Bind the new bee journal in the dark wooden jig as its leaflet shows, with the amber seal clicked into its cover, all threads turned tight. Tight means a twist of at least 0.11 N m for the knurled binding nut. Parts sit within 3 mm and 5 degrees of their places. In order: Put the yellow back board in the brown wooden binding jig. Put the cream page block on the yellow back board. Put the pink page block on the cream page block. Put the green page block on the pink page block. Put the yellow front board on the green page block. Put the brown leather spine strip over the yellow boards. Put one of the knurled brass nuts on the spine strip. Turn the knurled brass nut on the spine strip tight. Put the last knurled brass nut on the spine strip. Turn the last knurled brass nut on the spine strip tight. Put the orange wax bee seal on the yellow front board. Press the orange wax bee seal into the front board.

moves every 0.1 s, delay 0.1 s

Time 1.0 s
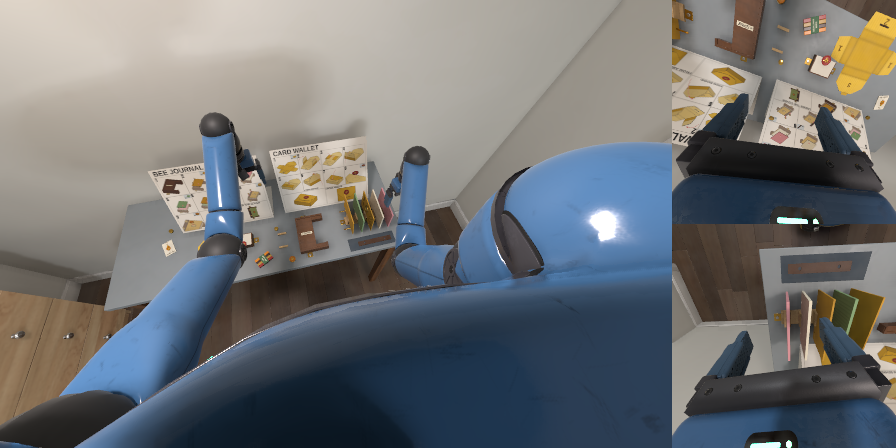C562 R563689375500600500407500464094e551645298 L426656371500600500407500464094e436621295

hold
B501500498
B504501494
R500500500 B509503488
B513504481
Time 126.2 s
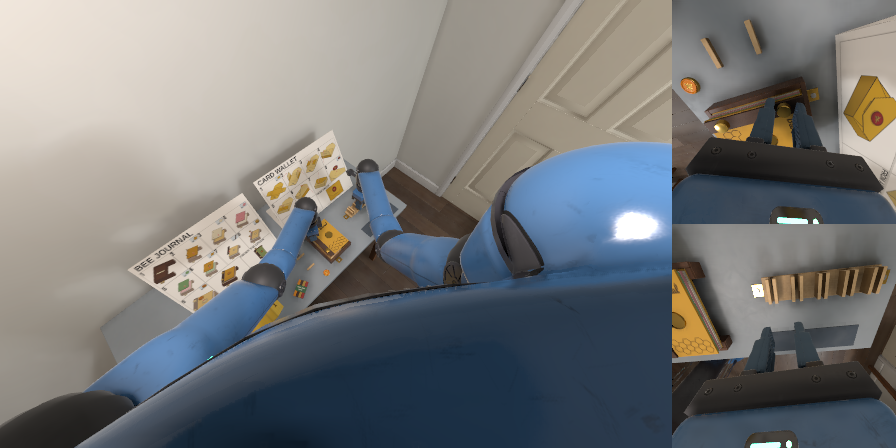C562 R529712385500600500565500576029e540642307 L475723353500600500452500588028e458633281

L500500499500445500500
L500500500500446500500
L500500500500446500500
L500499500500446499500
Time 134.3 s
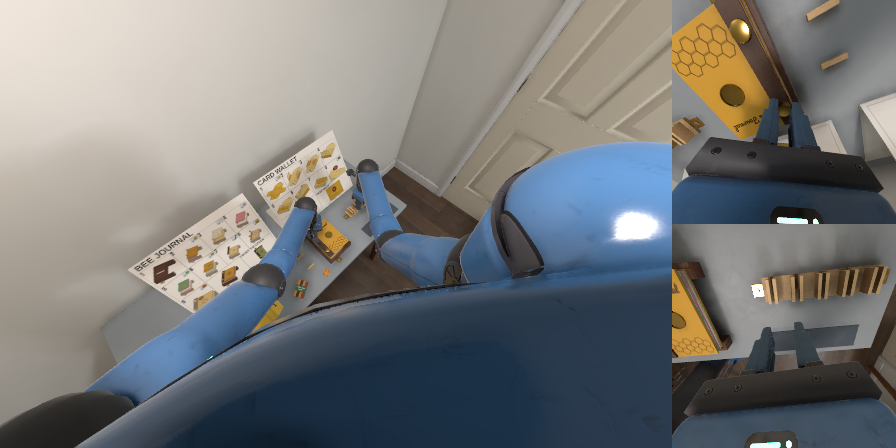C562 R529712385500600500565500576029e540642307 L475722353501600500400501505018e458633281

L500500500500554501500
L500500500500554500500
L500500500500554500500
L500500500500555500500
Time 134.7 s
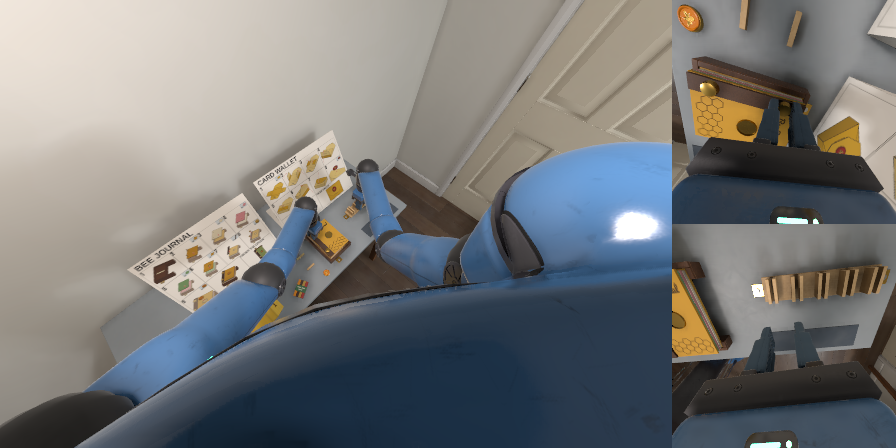C562 R529712385500600500565500576029e540642307 L475722353500600500436500577018e458632282

L500500500500555500500
L500500500501554500500
L500500500501554500500
L500500500500554500500
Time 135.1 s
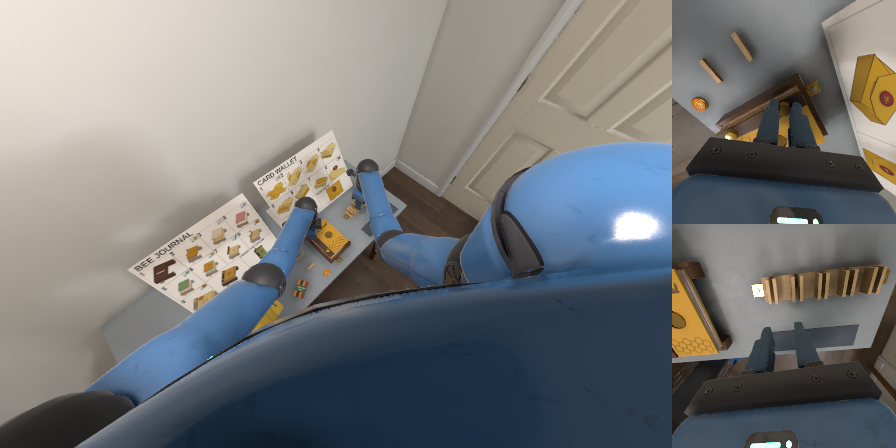C562 R529712385500600500565500576029e540642307 L475722353500600500514500599018e458633281

L500500500500554500500
L500500500500555500500
L500500500501555500500
L500500500501555500500
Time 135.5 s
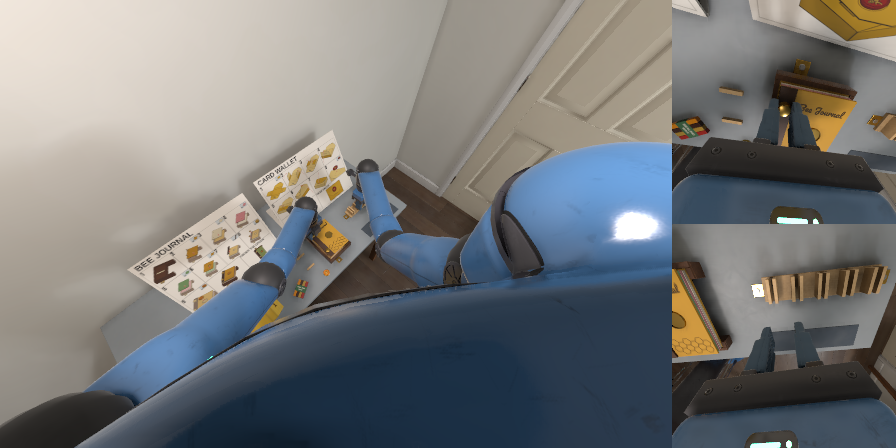C562 R529712385500600500565500576029e540642307 L475723353500600500582500557018e458633281

L500500499500551500500
L500500499500532500500
hold
L500500500500502500500
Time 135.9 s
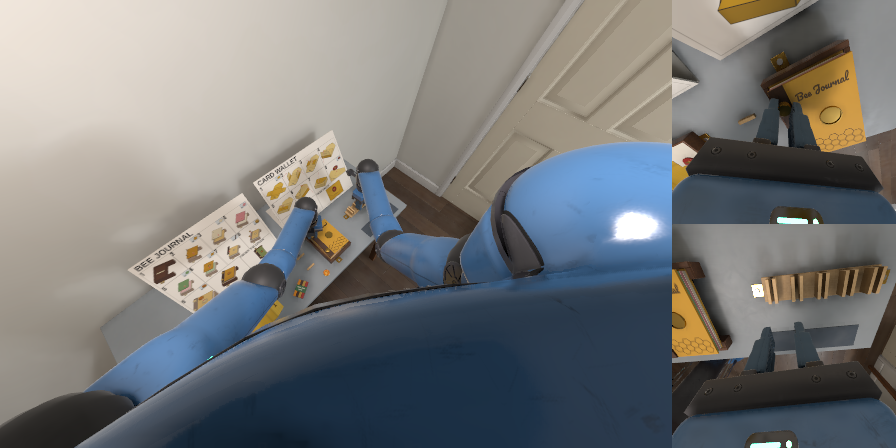C562 R529712385500600500565500576029e540642307 L475723353500600501599500512018e458633281

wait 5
L500501500
hold
hold
L500501500500507500500
L500501500500514500500
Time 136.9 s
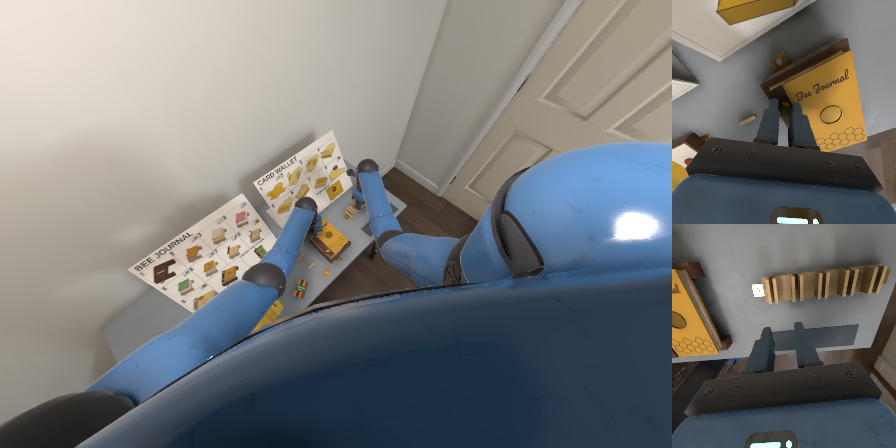C562 R529712385500600500565500576029e540642307 L475723353500600500599500510018e458633282

L500501499500511500500
hold
hold
hold
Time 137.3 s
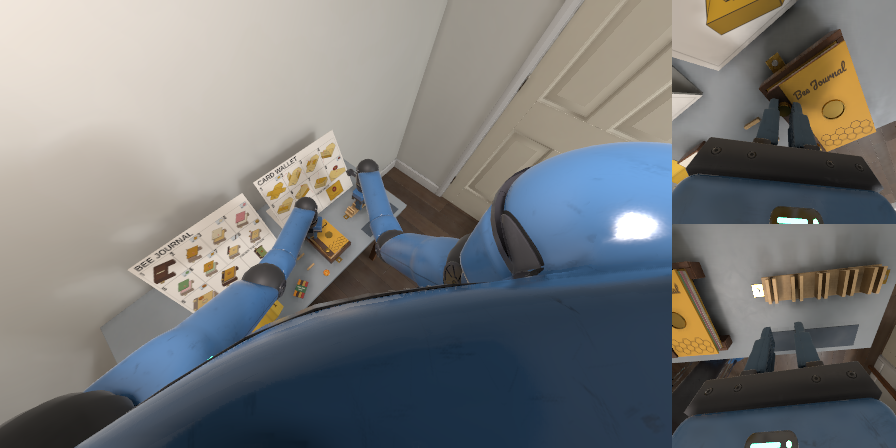C562 R529712385500600500565500576029e540642307 L475723353500600501600500498018e458633281

hold
L500501499500500500512
hold
hold
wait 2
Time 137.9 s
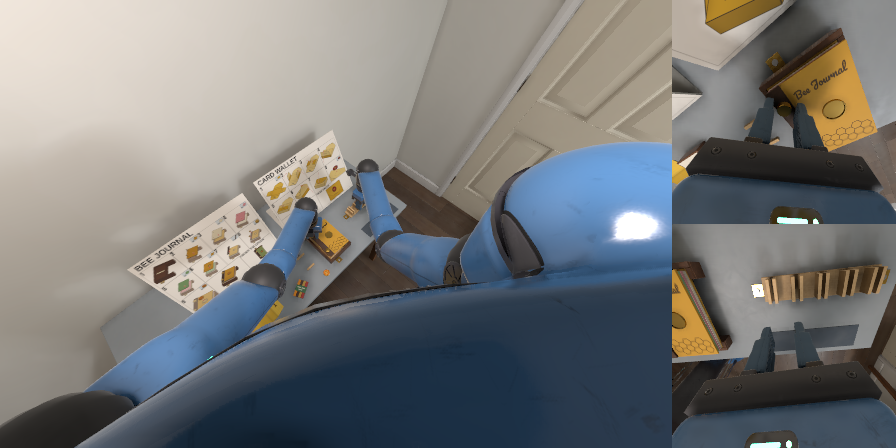C562 R529712385500600500565500576029e540642307 L475723353500600500600500498030e458633281

L500499500
L499494500500498500500
L498485498500493500500
L497481495500486500500
L495485493500478499500
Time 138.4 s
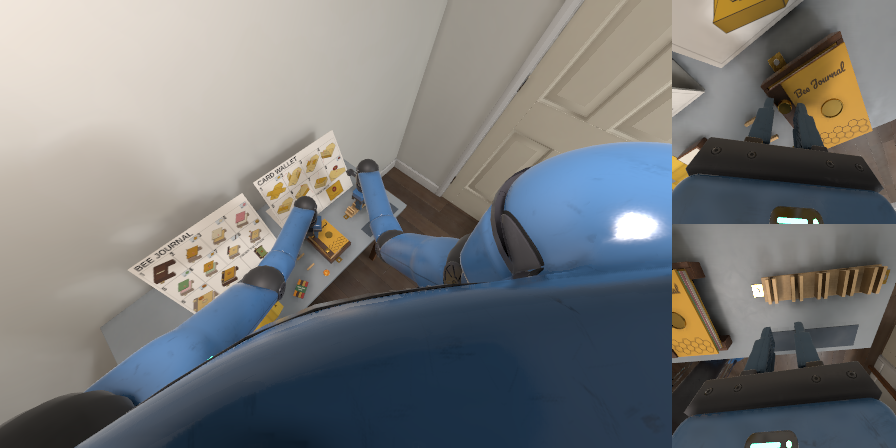C562 R529712385500600500565500576029e540642306 L475720353500600501600500503030e457634279

L493490492500471499500
L493493491500468500500
L493493490500467500500
L493493490500467499500
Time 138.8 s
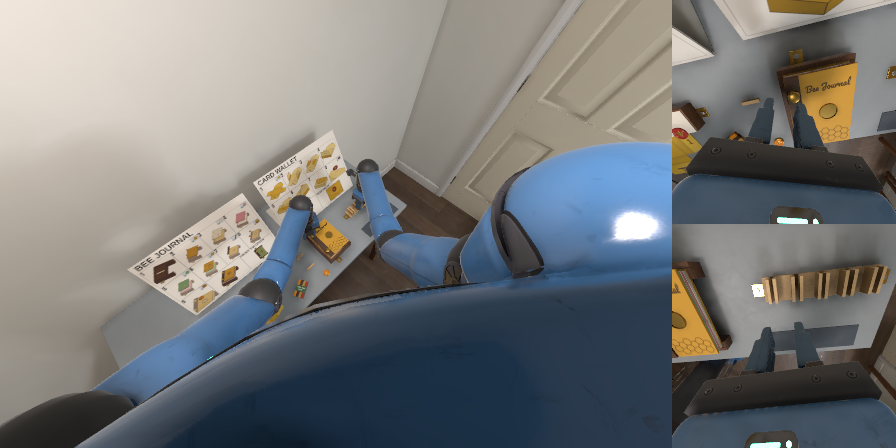C562 R529712385500600500565500576029e540642307 L472714349501600501588499548030e454640271

L493493491500467499500
L492493491500467500500
L492493490500467500500
L493493490500467500500
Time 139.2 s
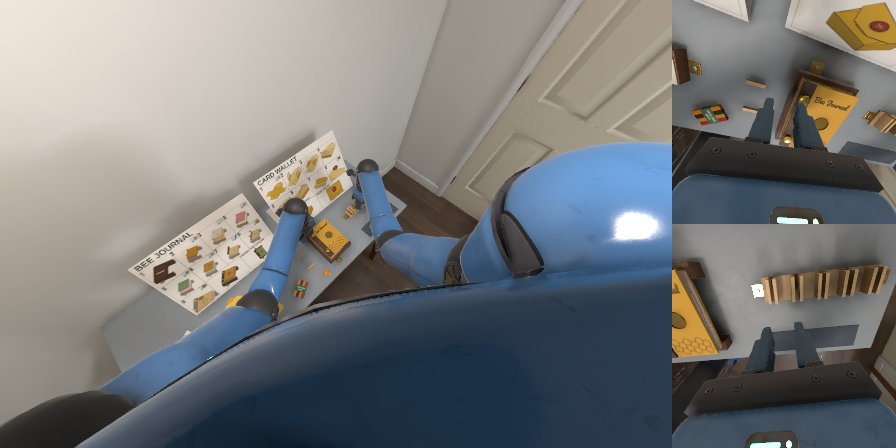C562 R529712385500600500565500576029e540642307 L468711345501600502553498585030e452643265

R499500497500499500512 L493494491500467499500
R497499492500497500500 L493494491500467499500
R494499483500493500500 L493493491500467500500
R491499471500488500500 L492493490500467500500
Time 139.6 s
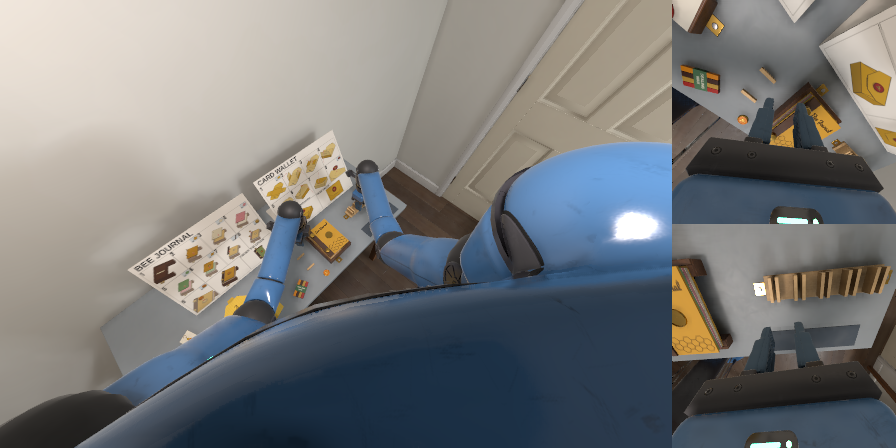C562 R529712384500600500563500578029e540642305 L465708341501600503511497599030e451645261

R488499461500484500500 L492492490501467499500
R485498453500481500500 L492492490501466498500
R484498449500479500500 L493493491500467498500
R483499448499479500500 L493494490500467499500
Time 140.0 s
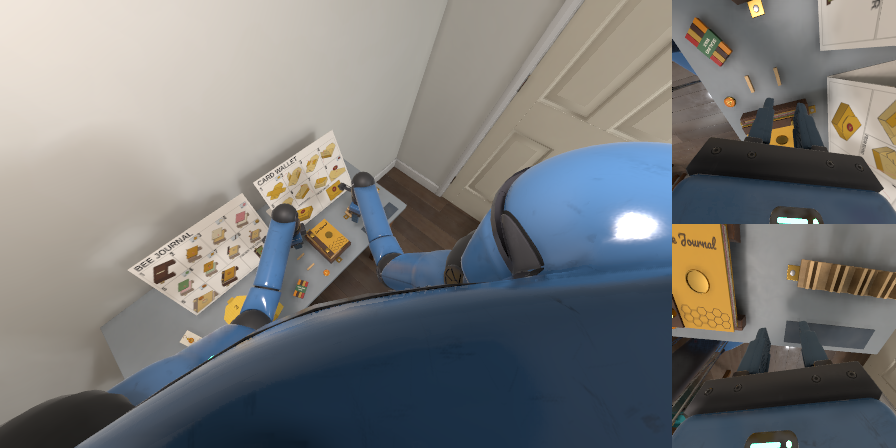C562 R522711365501600501540499592041e541650284 L461705337501600504454497589030e449647255

R483500449499479500500 L493493491500467499500
R483499449499478500500 L493493491500467498500
R482500450499478500500 L493493491500467498500
R480503453500479500500 L493493491500467499500
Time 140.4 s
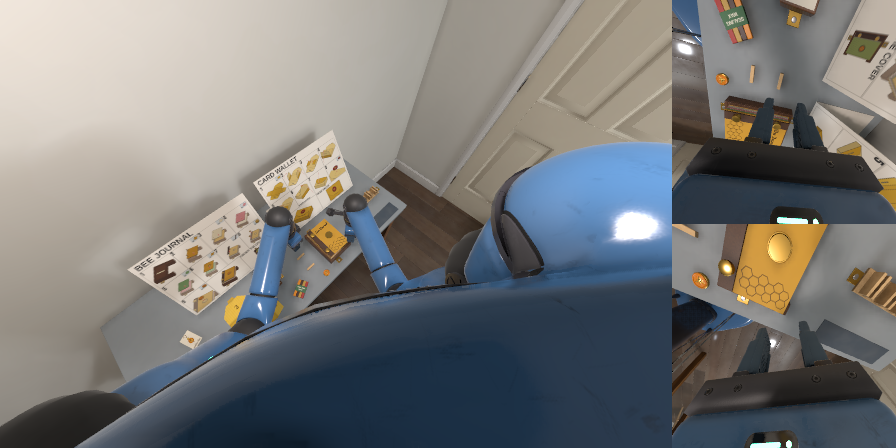C562 R514711342501600500507499600041e545651266 L458702333501600505416498555030e448649250

R477507457500479501500 L493493491500467499500
R473511462499479501500 L492493491501467498500
R471515468499479500500 L492493491501467498500
R470519475499481500500 L493493491500467498500
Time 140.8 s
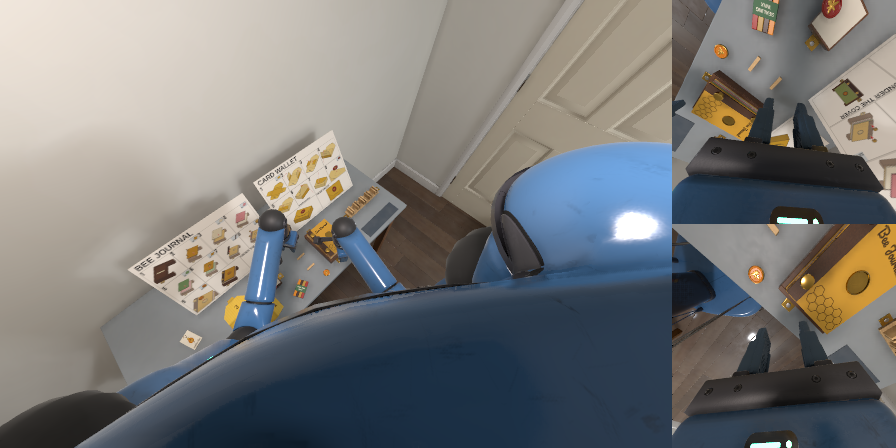C562 R503714324501600501475499597041e550651260 L455699329501600506400500507030e446650246

R473521481499484500500 L493494491500467498500
R476520487499488501500 L492494491500467498500
R482517492500491501500 L492493491500467498500
R488514495500494501500 L493493491500467498500
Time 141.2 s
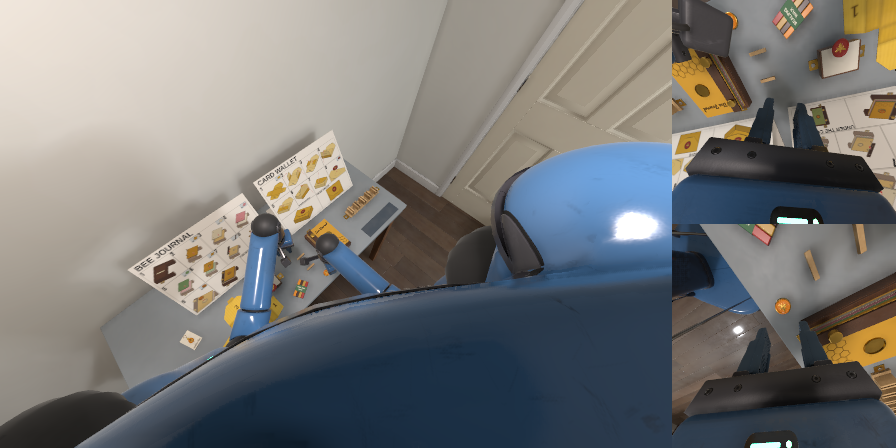C562 R492723317501600500454500589041e549651263 L451696324501600507410503457030e446650241

R494511497 L494492491500467498500
R498506499500499500500 L493493491500467497500
L493494491500467497500
L493493491501467498500
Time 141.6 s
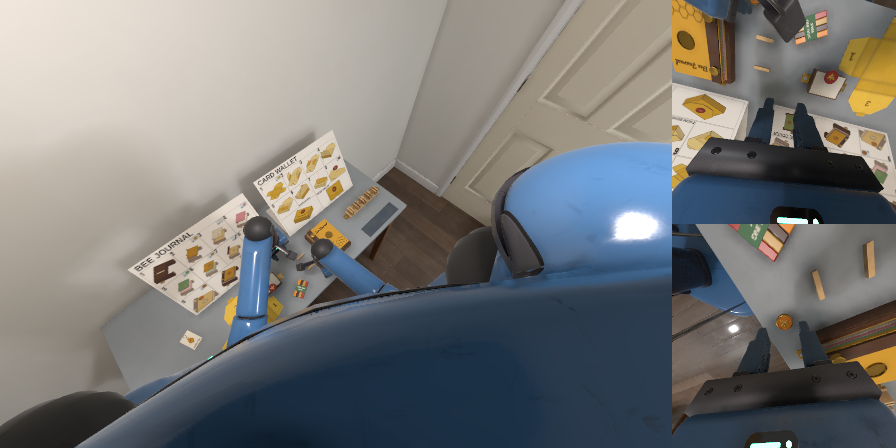C562 R490727316501600500450500587041e548651264 L448693321501600507442507419030e445651238

L493492491501467498500
L492493490500467497500
L492493491500467497500
L493493491500468498500
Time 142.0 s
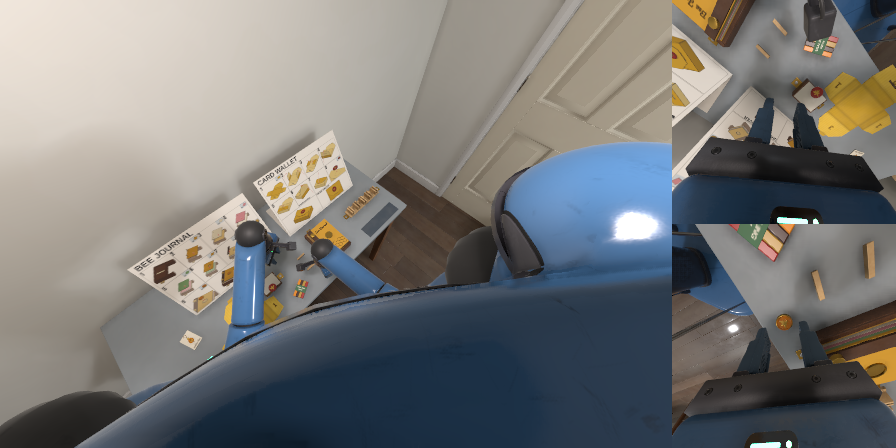C562 R490727316501600500450500587041e548651264 L445689317501600509490509401030e445651234

L494494492500472498500
L495495494500477498500
L496497496500483499500
L498498497500489500500
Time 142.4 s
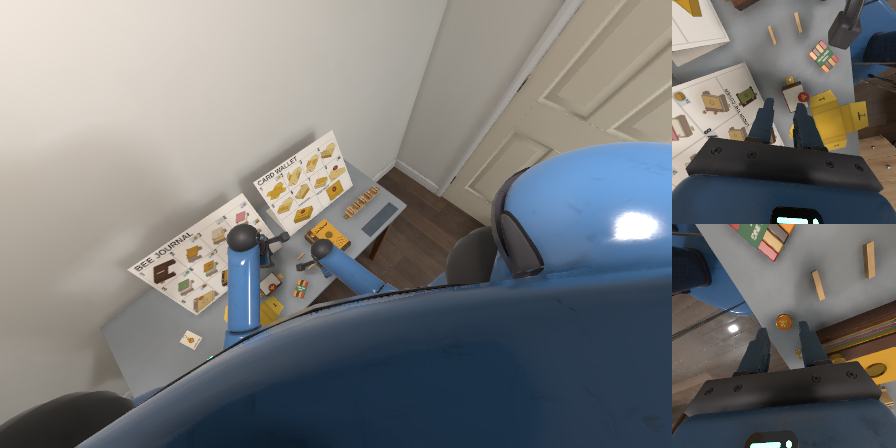C562 R490727316501600500450500587041e548651264 L442687313500600509530509405030e445651231

L499499498500494500500
hold
hold
L500499500500500500500
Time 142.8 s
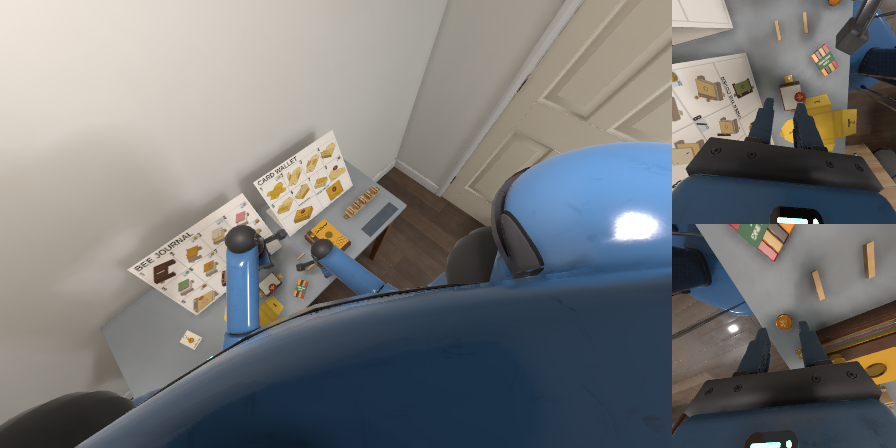C562 R490727316501600500450500587041e548651264 L442686313500600509537508408030e445651231

hold
R500505500
R501515501500500501500
R501519501
R500518500
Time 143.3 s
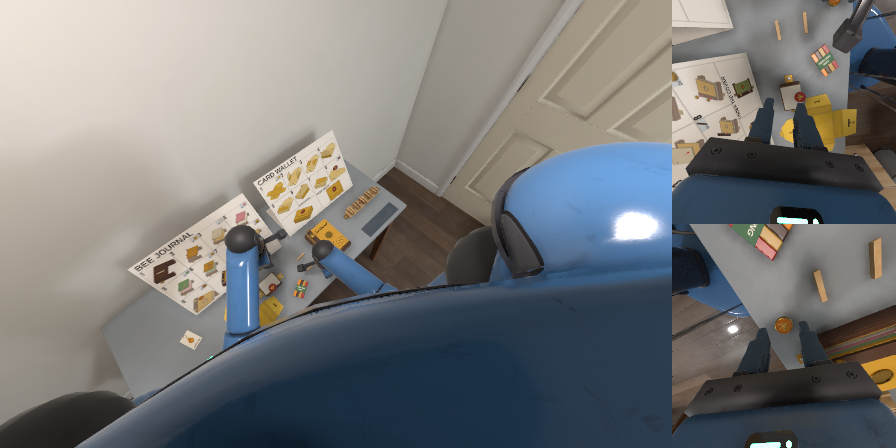C562 R490731316500600500450500587041e548651264 L442686313500600509537509408030e445651231

R500513500
R500507500
R500502500500500500460
R500500500500500500460
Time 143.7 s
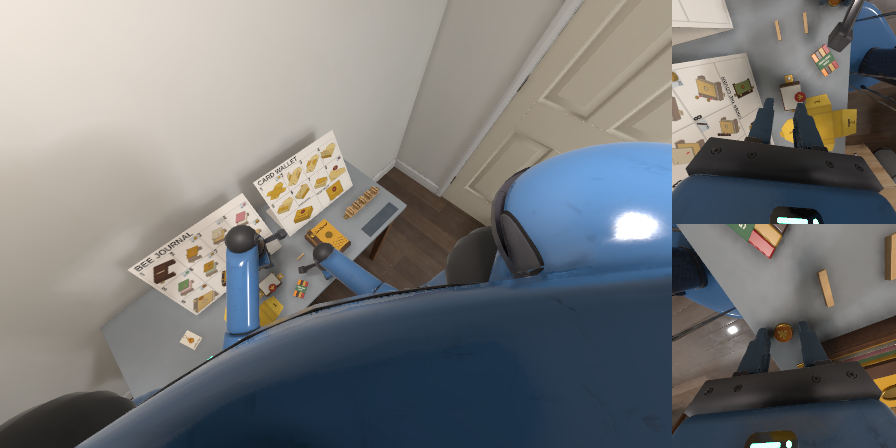C562 R490736316500600500450500587041e546651265 L442686313500600509537508408030e445651231

R500500500500500500460
hold
R500500500500500500462
hold
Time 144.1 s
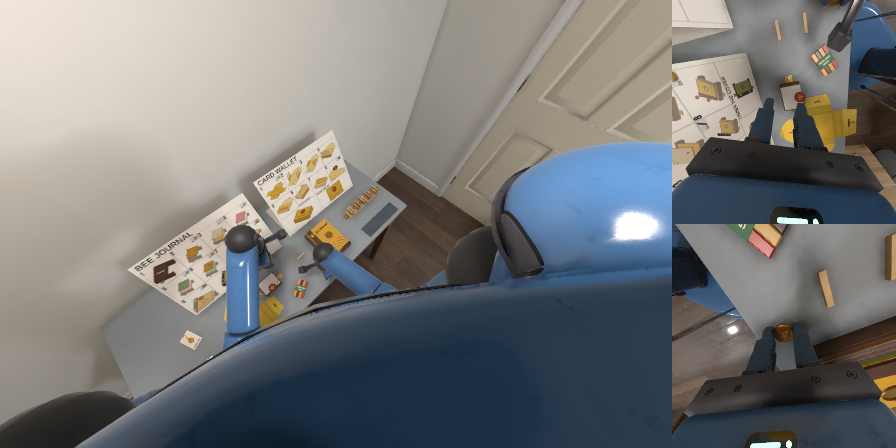C562 R490736316500600500450500587026e546651265 L442686313500600509537509408030e445651231

hold
hold
R500492500500499500500
R500480500
R501472502500493500500
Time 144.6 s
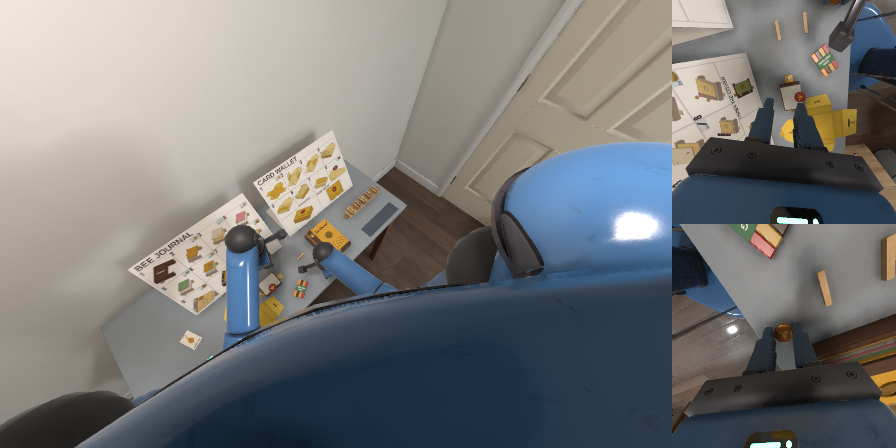C562 R490732316500600500450500586026e547651264 L442686313500600509537508408030e445651231

R501472505500483500500
R500475509499473500500
R500478513499463499500
R501481516500456499500
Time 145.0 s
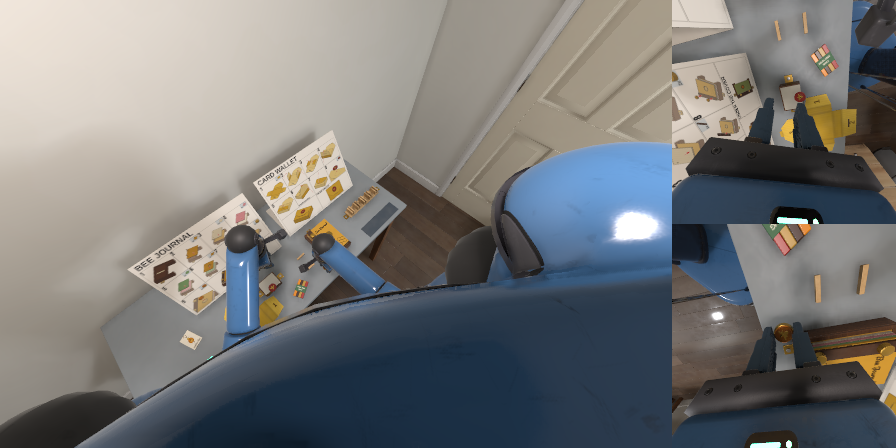C562 R490721320500600500420500560026e547651265 L442686313500600509537509408030e444651231

R501484517500454500500
R501487519500453500500
R501490521500453500500
R502494521500453500500
